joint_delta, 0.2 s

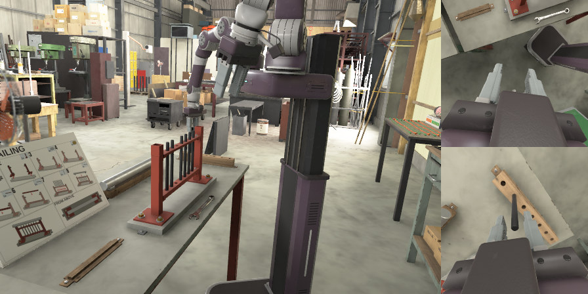R joints 66 64 30 65 0 20 -6, 234 -580 183, 0 0 -100, -87 -50 0, 32. L joints 55 2 44 95 24 50 -131, 297 400 473, 18 -30 -94, -85 -52 0, 42. Torso joints 964. Base. Camera 490 1166 527, -23 -94 -24, -97 22 5

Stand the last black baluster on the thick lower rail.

R499500500500499501506468 B500500500
